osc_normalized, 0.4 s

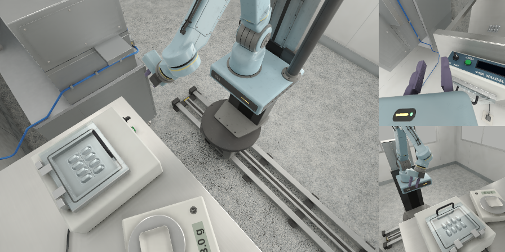R 535 -30 178, 19 -52 -83, -4 84 -54, 33. Camera 771 413 753, -32 -37 -87, -75 66 0

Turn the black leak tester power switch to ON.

[0.267, 0.103, -0.335, -0.209, -0.325, 0.243, 0.26]
